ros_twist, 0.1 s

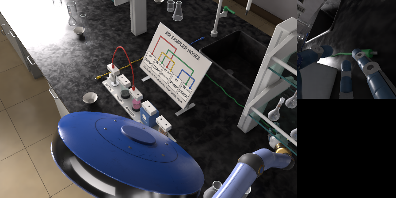R 847 40 870, 80 50 -32, -19 -30 -94, 29, tips 0 -33 145, 13 12 155, -15 8 155. Base. Camera -266 -64 2152, 48 44 -76, 67 -74 0

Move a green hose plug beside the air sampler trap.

twist: {linear: {x: 0.041, y: 0.038, z: -0.021}, angular: {x: 0.03, y: -0.03, z: 0.05}}
gripper: {position: 0.030}
thumb: {thumb_x: 0.000, thumb_y: 0.010, thumb_z: -0.003}
index: {index_x: 0.000, index_y: 0.000, index_z: 0.000}
middle: {middle_x: 0.000, middle_y: 0.000, middle_z: 0.000}
cmd_vel: {linear: {x: 0.000, y: 0.000}, angular: {z: 0.00}}
